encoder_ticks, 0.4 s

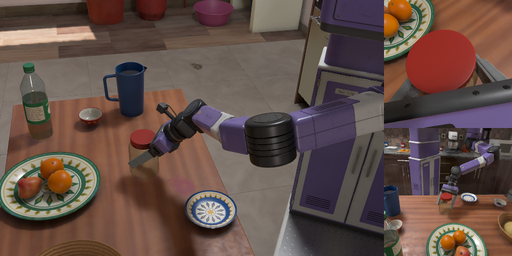R joints 43 88 113 96 145 49 98, 366 -702 66, 5 -72 -70, -100 -7 0, 89. Torso joints 349. Camera 1371 -189 964, -77 -26 -58, -34 94 3
2535,3049,3332,3137,3698,2606,3160,89,349

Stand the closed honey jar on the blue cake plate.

2529,3068,3322,3156,3679,2620,3160,79,349
